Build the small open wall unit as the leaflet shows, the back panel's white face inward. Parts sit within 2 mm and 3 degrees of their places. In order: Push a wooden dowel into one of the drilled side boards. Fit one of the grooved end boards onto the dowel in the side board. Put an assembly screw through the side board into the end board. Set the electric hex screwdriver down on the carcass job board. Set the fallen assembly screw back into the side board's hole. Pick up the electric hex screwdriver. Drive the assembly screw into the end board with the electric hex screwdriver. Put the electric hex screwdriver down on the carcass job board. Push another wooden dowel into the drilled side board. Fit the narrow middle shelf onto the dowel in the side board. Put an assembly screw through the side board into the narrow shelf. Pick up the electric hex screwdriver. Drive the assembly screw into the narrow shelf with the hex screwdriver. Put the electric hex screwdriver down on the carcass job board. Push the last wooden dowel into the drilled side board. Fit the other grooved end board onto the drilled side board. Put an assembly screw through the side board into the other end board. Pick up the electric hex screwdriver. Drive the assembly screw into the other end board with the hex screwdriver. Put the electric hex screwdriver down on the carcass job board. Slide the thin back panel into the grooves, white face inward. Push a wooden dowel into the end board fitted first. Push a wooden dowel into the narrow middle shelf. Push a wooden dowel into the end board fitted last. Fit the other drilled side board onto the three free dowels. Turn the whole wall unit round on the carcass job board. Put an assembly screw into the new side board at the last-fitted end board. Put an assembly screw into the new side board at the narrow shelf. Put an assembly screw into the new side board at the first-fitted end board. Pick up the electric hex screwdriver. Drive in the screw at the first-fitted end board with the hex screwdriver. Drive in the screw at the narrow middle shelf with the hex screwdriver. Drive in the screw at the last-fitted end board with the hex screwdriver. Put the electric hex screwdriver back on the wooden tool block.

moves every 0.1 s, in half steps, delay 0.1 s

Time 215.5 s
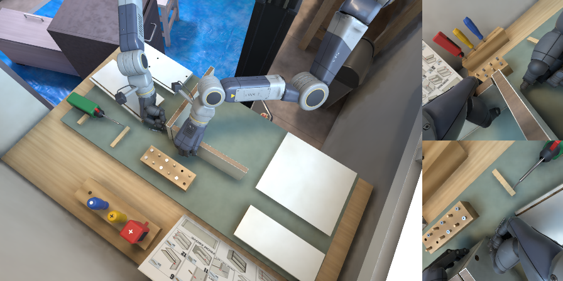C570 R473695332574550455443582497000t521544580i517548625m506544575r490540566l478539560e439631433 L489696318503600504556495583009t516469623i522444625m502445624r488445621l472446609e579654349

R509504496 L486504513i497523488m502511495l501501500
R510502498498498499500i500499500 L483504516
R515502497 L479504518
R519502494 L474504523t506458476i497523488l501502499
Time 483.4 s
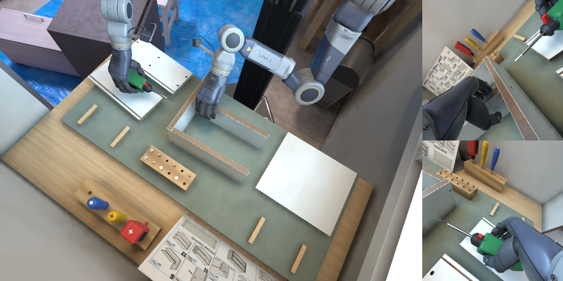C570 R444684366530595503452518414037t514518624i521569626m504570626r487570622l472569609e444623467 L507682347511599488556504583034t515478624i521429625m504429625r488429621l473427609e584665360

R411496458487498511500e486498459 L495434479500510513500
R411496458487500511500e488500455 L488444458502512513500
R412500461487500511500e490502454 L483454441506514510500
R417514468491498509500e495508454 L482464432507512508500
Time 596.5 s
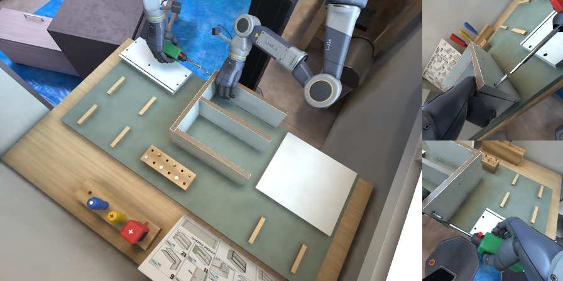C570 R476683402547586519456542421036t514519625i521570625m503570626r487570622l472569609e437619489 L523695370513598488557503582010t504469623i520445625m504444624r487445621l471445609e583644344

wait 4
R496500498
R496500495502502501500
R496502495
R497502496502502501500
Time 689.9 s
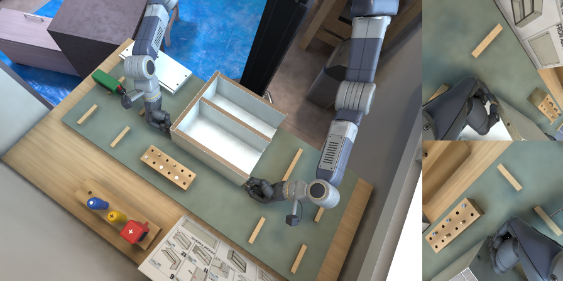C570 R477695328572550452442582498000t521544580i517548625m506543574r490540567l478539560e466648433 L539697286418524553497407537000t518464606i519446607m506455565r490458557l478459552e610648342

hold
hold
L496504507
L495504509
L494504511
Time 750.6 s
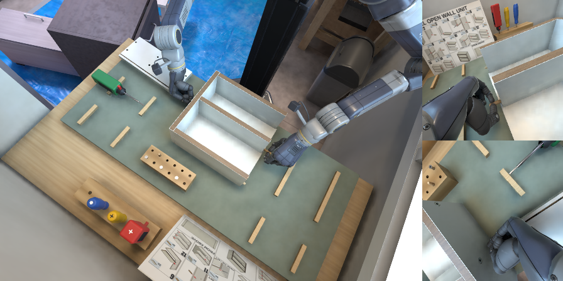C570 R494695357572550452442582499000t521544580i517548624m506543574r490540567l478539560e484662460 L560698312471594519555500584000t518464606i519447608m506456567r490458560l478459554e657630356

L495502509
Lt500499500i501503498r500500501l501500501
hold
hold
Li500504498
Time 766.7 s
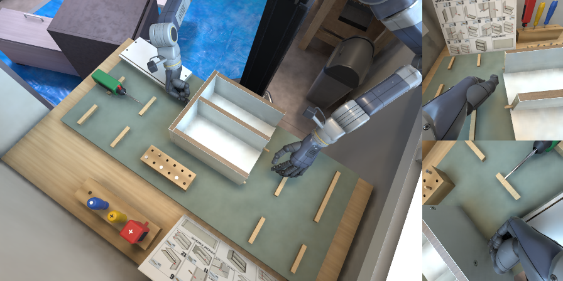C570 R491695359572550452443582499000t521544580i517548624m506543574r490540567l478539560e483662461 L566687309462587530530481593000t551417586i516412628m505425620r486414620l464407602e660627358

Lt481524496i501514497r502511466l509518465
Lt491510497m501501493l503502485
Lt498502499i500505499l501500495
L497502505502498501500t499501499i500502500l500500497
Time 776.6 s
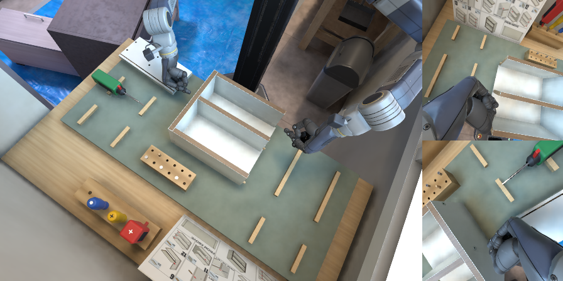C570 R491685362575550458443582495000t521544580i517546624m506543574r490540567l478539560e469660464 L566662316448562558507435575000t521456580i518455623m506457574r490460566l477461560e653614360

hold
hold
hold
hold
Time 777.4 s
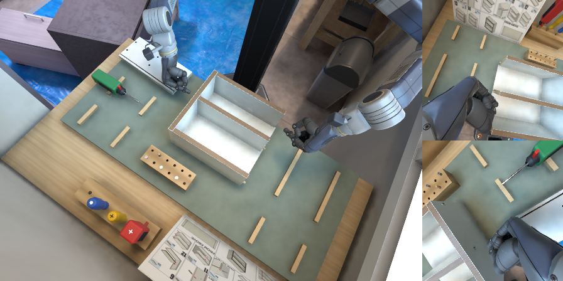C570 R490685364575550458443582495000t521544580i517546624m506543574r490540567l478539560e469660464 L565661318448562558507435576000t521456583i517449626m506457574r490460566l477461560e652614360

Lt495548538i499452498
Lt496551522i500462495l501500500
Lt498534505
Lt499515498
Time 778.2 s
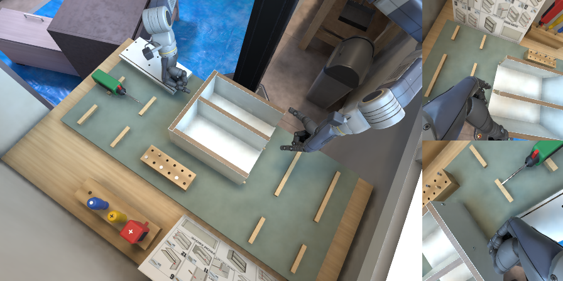C570 R489685364576550458443582495000t521544580i517546624m506543574r490540567l478539560e469660464 L565661318448563558507435576070t515511623i515395624m506457574r490460566l478461560e652614360

R521508534506506497500 L469498499491510500500t500484500i500512501
R535514557510510494500 L446496499487518500500t500484495i500512501
R548520573514514491500e579528539 L429496497481524497500t500486488i500508498
R552526564512514490500e575520537 L419496496477528497500t501488485i500509489
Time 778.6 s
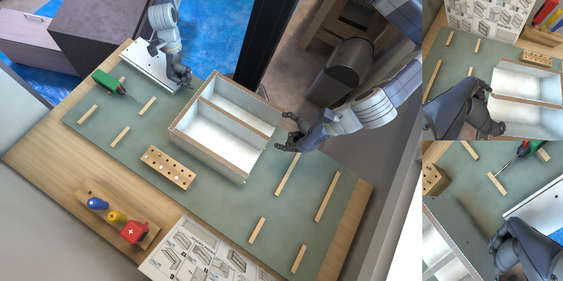C570 R496687373574550456446584503000t521544580i517546624m506543574r490540567l478539560e482665471 L556661317454567558515441580046t515494621i515409626m506457574r490460566l478461560e646613353

R550532547510512494500e544506532 L415496494476528499500t501489488i501512482
R539534525506506497500e513500518 L412496495476528499500t501487494i501510485
R525530509504502497500 L412496495476528499500t501492498i502509493
R510520503 L412496495476528499500t501491499i501510498e441488467
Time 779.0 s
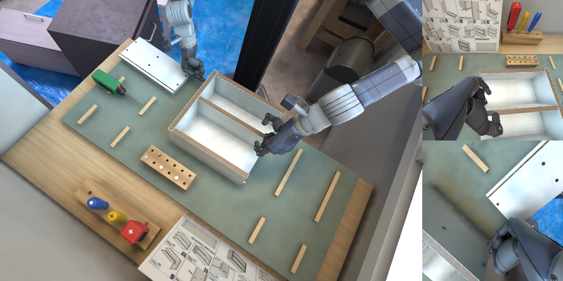C570 R505693380573550453450586512000t521544580i517546624m506543574r490540567l478539560e487665478 L538660315468578554532456584023t516478607i516423608m506457574r490460566l478461560e631611342

R501508503 L414498496476528499500t501496500i501506500e439484470
L414500496476530499500t500501499i500502499m500500499r500500499l500500499
L416506496476530499500t499505500i500503500m500499500l501500500
L416510496476528499500t500501500i500505500
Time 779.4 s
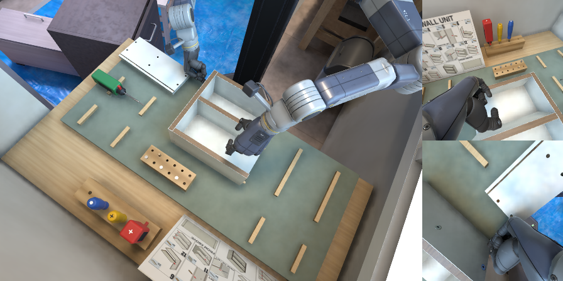C570 R506695380573550453450586513000t521544580i517546624m506543574r490540567l478539560e487665478 L520660312481588545551470581016t517474606i517431607m506457574r490460566l478461559e614608335

L414512496476528499500t500497500
L414514496476528499500t501496500i500502500e431498493
L416516496475528500500t500498499i500502499e434498497
L416516496475528500500t500494498i501507497m500500498r500499498l500500498e436502502
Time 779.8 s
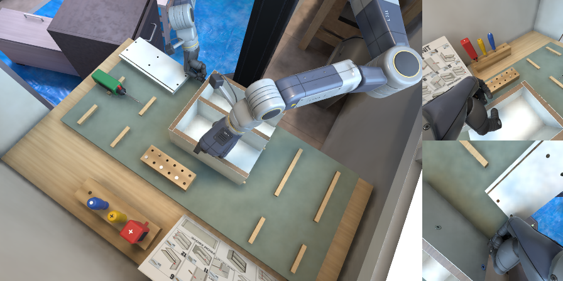C570 R506695380573550453450586513000t521544580i517546624m506543574r490540567l478539560e487665478 L501663310491595531568483571013t517473606i517435608m506456574r490460566l479461560e596607333

L416514496476530499500t500500499i500501500m500501500r500500501l499500500
L418516497476530499500t501495499i501504499m500500498r500500499l500500499
L420520498475528500500t500501502i499496502m500500501r500500501l500500501
L428534498478524500500
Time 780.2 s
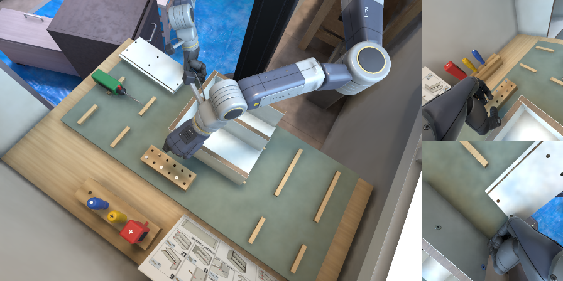C570 R506695380573550453450586513000t521544580i517546624m506543574r490540567l478539560e487665478 L483667308498599515583493556006t518469605i518439606m506456573r490460565l479461559e577609336

L440554498482520500500t500502501
L454572498487516500500i500499500
L467582498490510502500e466536525
L479568500493506501500
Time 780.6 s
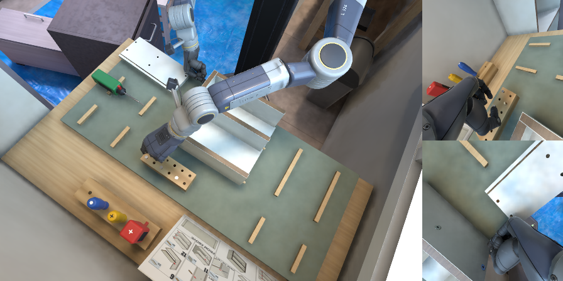C570 R506695380573550453450586513000t521544580i517546624m506543574r490540567l478539560e487665478 L471679307501600503590498544010t517471606i518435608m506456574r490460566l479461560e564615343

L488546501496504500500
L495524502
L497508501
hold
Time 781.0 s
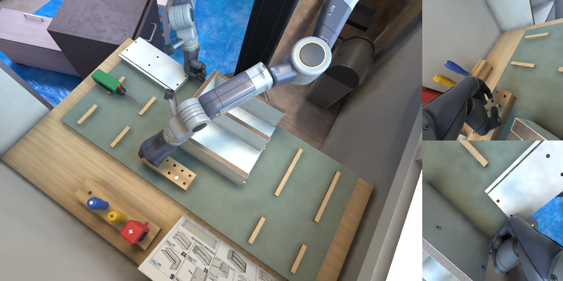C570 R506695380573550453450586513000t521544580i517546624m506543574r490540567l478539560e487665478 L468688306501600500591499541010t518471606i518435608m506456574r490460566l479461560e560618346

hold
hold
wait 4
L499512502
L500522500
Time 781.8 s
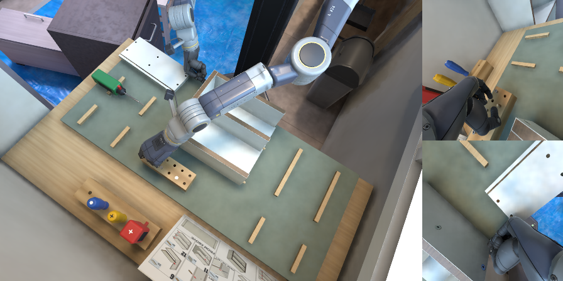C570 R506695380573550453450586513000t521544580i517546624m506543574r490540567l478539560e487665478 L469689306501600500591499541010t518471606i518435608m506456574r490460566l479461560e560618346

L500528500
L500528500
L499524502
L498516504
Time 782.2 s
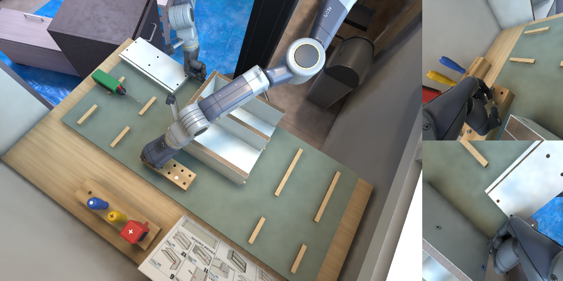C570 R506695380573550453450586513000t521544580i517546624m506543574r490540567l478539560e487665478 L469694306501600500591499541010t518471606i518435608m506456574r490460566l479461560e559621348

hold
L497502501
hold
hold
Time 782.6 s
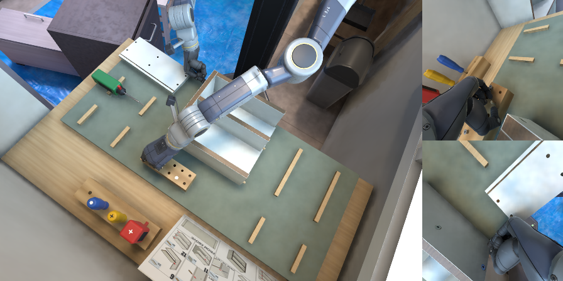C570 R506695380573550453450586513000t521544580i517546624m506543574r490540567l478539560e487665478 L469695306500600500591499541010t518471606i518435608m506456574r490460566l479461560e558622349

hold
hold
hold
L497502501
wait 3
Lt500495500i500505500
hold
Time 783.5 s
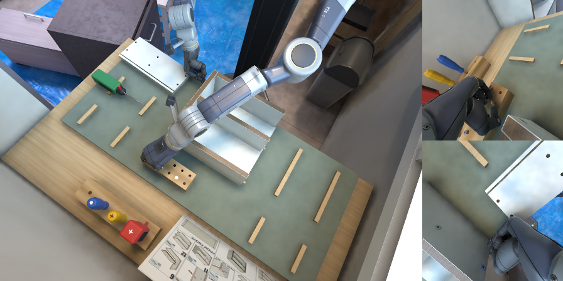C570 R506695380573550453450586513000t521544580i517546624m506543574r490540567l478539560e487665478 L469695306500600500591499541010t518470606i518435608m506456574r490460566l479461560e558622349

Li501505500
Li501505500
Lt500499500i501505500
Lt500498500i500505500
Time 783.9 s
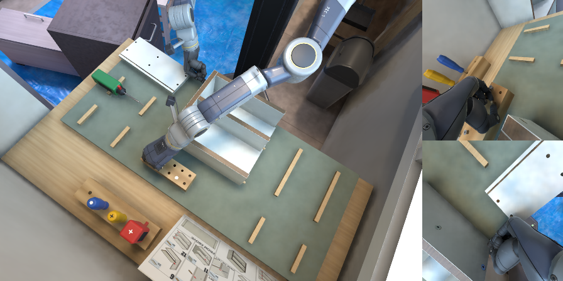C570 R506695380573550453450586513000t521544580i517546624m506543574r490540567l478539560e487665478 L469695306500600500591499541002t518466606i519441608m506456574r490460566l479461560e558622349

Lt500497500i500505500
Lt500501499i500501499
Lt501499498i501503498m500500499r500500499l500500499
Lt501497497i501503497m500500497r500500497l501500497
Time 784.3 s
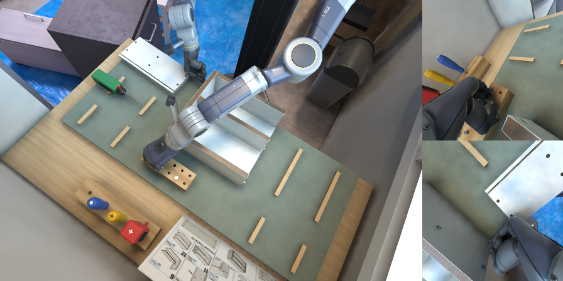C570 R506695380573550453450586513000t521544580i517546624m506543574r490540567l478539560e487665478 L469695306500600500591499541000t517466606i519445608m507456574r490460566l479461560e558622349

Lt500496498
Li500504499m500500497r500500497l501499497
Lm500500497r500500497
Lm500500497l500500498
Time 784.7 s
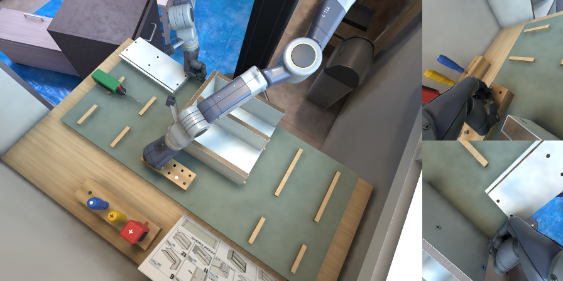C570 R506695380573550453450586513000t521544580i517546624m506543574r490540567l478539560e487665478 L469695306500600500591499541000t517465605i519446608m507456570r490460562l479460556e558622349

Lm500500497r500500497l500500498
L499500502
L499498502t501497499m500500497r500499498l500499498
L499492502
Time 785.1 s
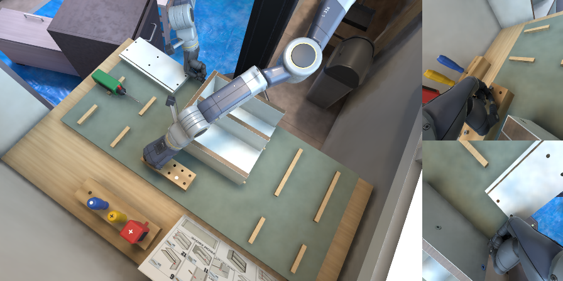C570 R506695380573550453450586513000t521544580i517546624m506543574r490540567l478539560e487665478 L469695306500600500591499541000t517465606i519446608m507456567r491460559l479460554e558622349

L499486502
L499480502t500497499i501504497m500499499r499499499l500499499
L498476504
L499470502500498500500
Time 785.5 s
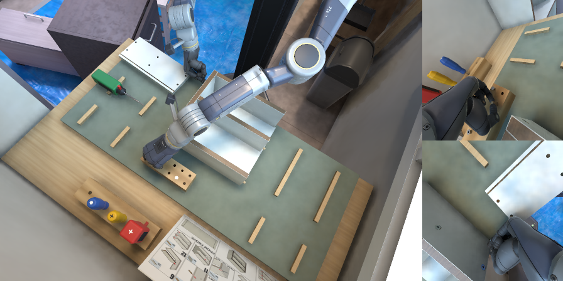C570 R506695380573550453450586513000t521544580i517546624m506543574r490540567l478539560e487665478 L469691306500600500591500541000t518465606i519446608m507456565r490458558l478459552e560620347

L502460501503496499500
L505442498509490500500
L511422497513484500500e535458469
L523416499516480499500e544454464
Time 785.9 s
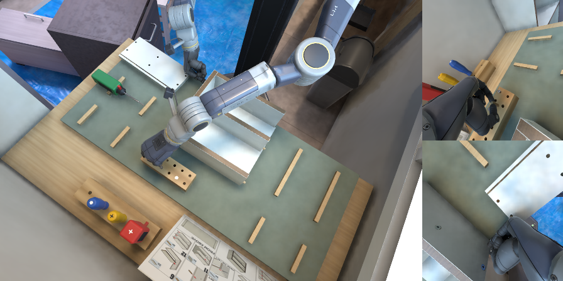C570 R506695380573550453450586513000t521544580i517546624m506543574r490540567l478539560e487665478 L470680305500600505588498547000t517465606i519446608m507455564r490458557l478458552e564613342

L540426501521478500500e560464464
L560448507521476500500e580476463
L581470513521476500500e602490465
L597486517521478500500e614500472
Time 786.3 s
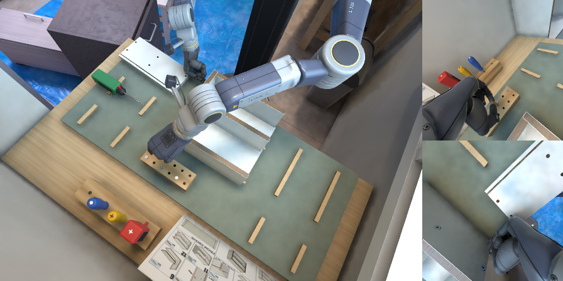C570 R506695380573550453450586513000t521544580i517546624m506543574r490540567l478539560e487665478 L478666306498599517580492559000t517465606i519446608m507455564r490458557l478458552e574607337

L604494521521478500500e618504481
L605498524522478498500e619508493
L604498521522478498500e616508502
L604498521521476500500
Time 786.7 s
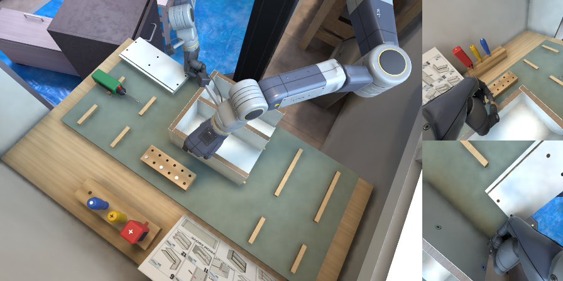C570 R506695380573550453450586513000t521544580i517546624m506543574r490540567l478539560e487665478 L501664310494595531569482570000t517465606i519446608m507455564r490458557l478458552e597607333

L605498524522476500500
L605498524522478500500
L606498522522478498500e605512537
L606498522522478498500e601506544
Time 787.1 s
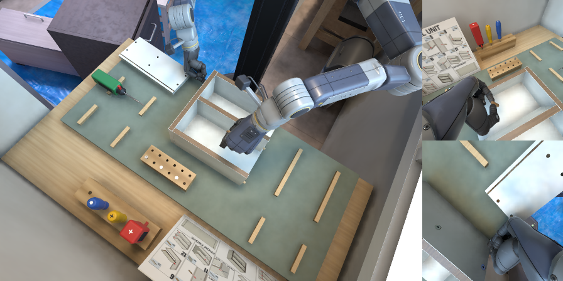C570 R506695380573550453450586513000t521544580i517546624m506543574r490540567l478539560e487665478 L527663316485588545553469579000t517465606i519446608m507455564r490458557l478458552e625610339

L605498524521478500500e603506554
L605498524521478500500e598510563
L606498522521478500500e590512570
L606498522521478500500e583510575
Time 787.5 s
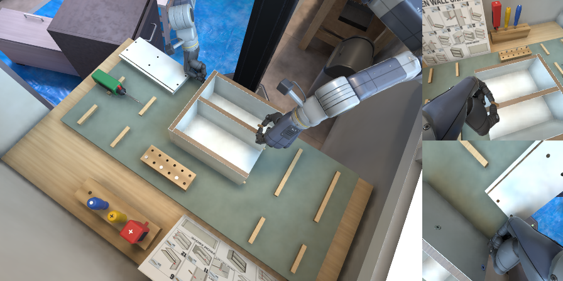C570 R506695380573550453450586513000t521544580i517546624m506543574r490540567l478539560e487665478 L548662321478582553541458581000t517465606i519446608m507455564r490458557l478458552e641610348

R498504504 L606500522521478500500e577510581
L600500521521478500500e566508580
L592502519521476500500e552504573
L572510518522476500500e536506560
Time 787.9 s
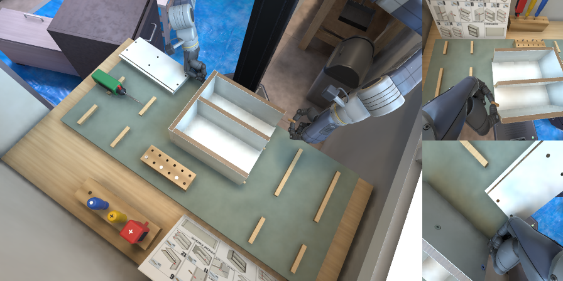C570 R506695380573550453450586513000t521544580i517546624m506543574r490540567l478539560e487665478 L571661326467573560526446580000t517465606i519446608m507455564r490458557l478458552e657612364

L547520514523476499500
L524530510523474499500
L510536507523472499500
L503538506525472500500
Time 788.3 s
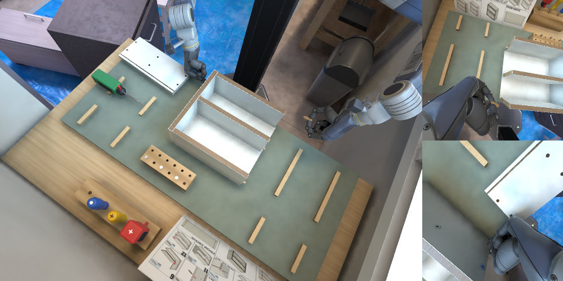C570 R506695380573550453450586513000t521544580i517546624m506543574r490540567l478539560e487665478 L583666329452560564509431572000t517465606i519446608m507455564r490458557l478458552e662615374

L503538508523472499500
L502538510523472499500
L501538507523472499500
L501536507523472499500e498516508
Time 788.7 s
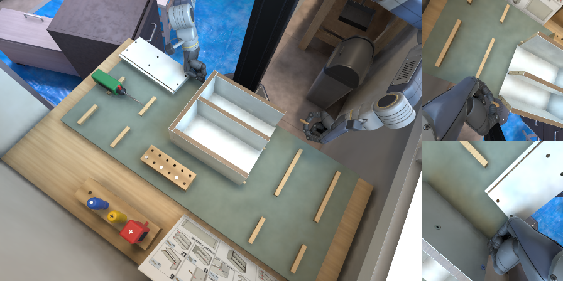C570 R506695380573550453450586513000t521544580i517546624m506543574r490540567l478539560e487665478 L583673330438548562495418558000t517465606i519446608m507455564r490458557l478458552e661619376

L502536510523472499500e498516508
L502540510523472499500e498520512
L499542511521474500500
L493548514518480500500
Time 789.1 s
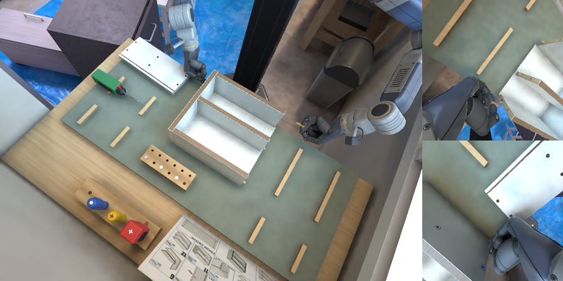C570 R506695380573550453450586513000t521544580i517546624m506543574r490540567l478539560e487665478 L583680332427538557485410542000t517465606i519446608m507455564r490458557l478458552e661622378

L484558518512486499500
L477558517505492498500
L475546518503496499500
L478530516e492512498
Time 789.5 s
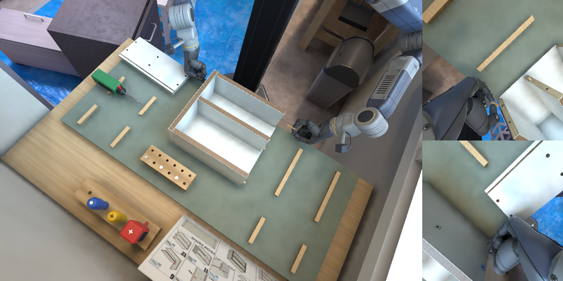C570 R506695380573550453450586513000t521544580i517546624m506543574r490540567l478539560e487665478 L580693335420533551481407530000t517465606i519446608m507455564r490458557l478458552e658630380

L485516512
L492506507
hold
L496500503
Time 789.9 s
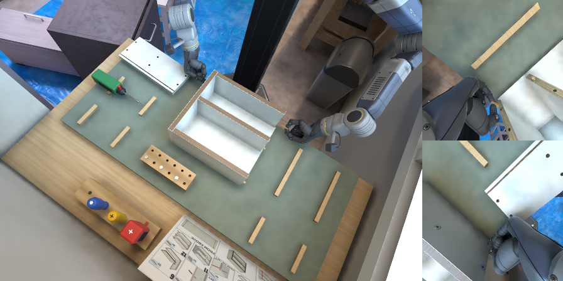C570 R506695380573550453450586513000t521544580i517546624m506543574r490540567l478539560e487665478 L577696337420533551481407530000t517465606i519446608m507455564r490458557l478458552e657631380

hold
hold
hold
R502502501 L495500506
R504504497 L493500510502500501500
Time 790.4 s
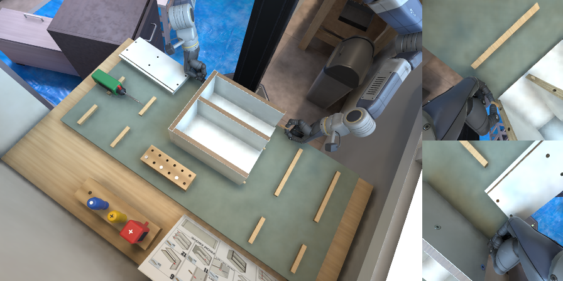C570 R506695380573550453450586513000t521544580i517546624m506543574r490540567l478539560e487665478 L577696337420533551481407530000t517465606i519446608m507455564r490458557l478458552e657631380

R505504496 L490500511
R504504497 L491500509
L493502505
R501502503 L495502504500498500500
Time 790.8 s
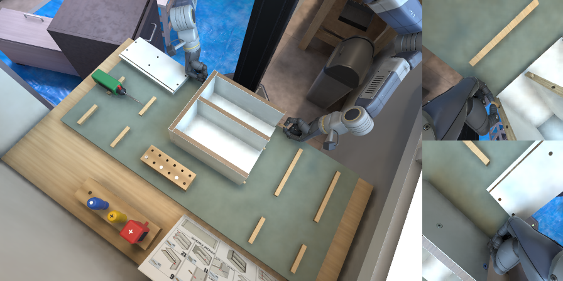C570 R507695379573550453450586513000t521544580i517546624m506543574r490540567l478539560e488665477 L575696338420532551481406529000t517465606i519446608m507455564r490458557l478458552e657631380

hold
hold
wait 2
R499502502 L496502503
R500502500 L493502505
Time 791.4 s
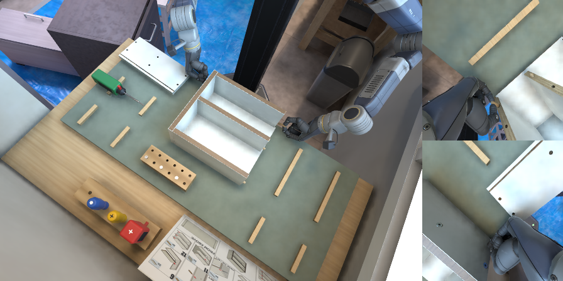C570 R508695379573550453450586513000t521544580i517546624m506543574r490540567l478539560e488665477 L575696339420532550481406529000t517465606i519446608m507455564r490458557l478458552e657631381

L489502508
R502504501 L490504506501500503500
L493508505503500506500
L495508504505500507500
